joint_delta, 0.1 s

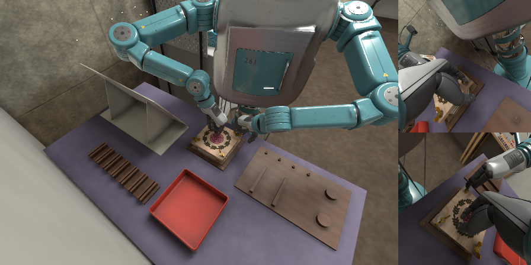R joints 92 52 -113 134 59 -51 20, 320 -143 57, -8 -22 -97, 34 91 -23, 5, tips 15 32 124, 15 61 126, 6 44 75. L joints 77 21 -92 99 102 -63 -59, 335 -13 60, -2 1 -100, 63 78 -1, 21, tips 15 -21 125, 17 -72 125, 6 -44 74. Torso joints 302. Base. Camera 830 -54 656, -61 -18 -77, -25 97 -3

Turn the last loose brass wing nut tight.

R490493492483497506494516t500500499i496531501m499500499 L501487507468500501491498t500500500i497506499m500500500 T499 B500500500
